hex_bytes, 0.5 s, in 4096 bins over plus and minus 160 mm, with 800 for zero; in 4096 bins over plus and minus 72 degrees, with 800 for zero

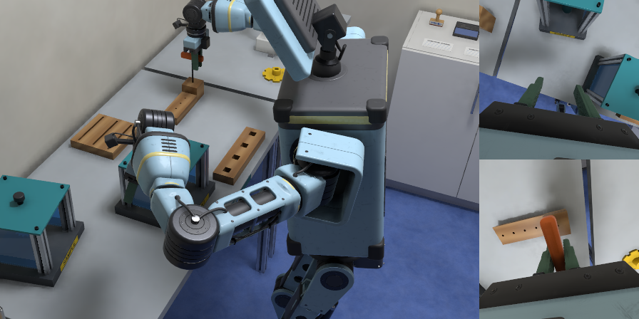R -112 1188 2036, 2 100 -1, 38 0 92, 17. L -220 1043 1197, -30 95 7, 23 0 97, 60. Base. Camera 1325, 2 62 78, 100 -3 0

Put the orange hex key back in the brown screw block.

805805848800800800FFF800800800800800800738800800800
